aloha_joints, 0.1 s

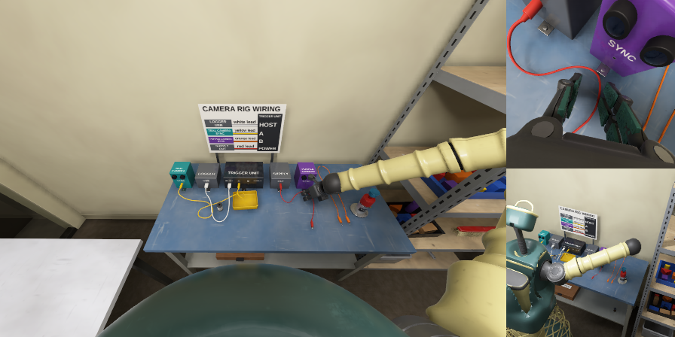R joints 116 51 26 122 -135 -32 75, 656 -295 43, 40 14 -90, 33 -94 0, 40. Torso joints 731. Base. Camera 132 -2 780, 70 0 -72, 0 -100 0
[2.025, 0.886, 0.446, 2.126, -2.362, -0.558, 1.311, 0.36, 0.731, 0.000, 0.000, 0.000]

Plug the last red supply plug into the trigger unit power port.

[2.126, 0.805, 0.369, 2.132, -2.149, -0.526, 1.142, 0.35, 0.731, 0.000, 0.000, 0.000]
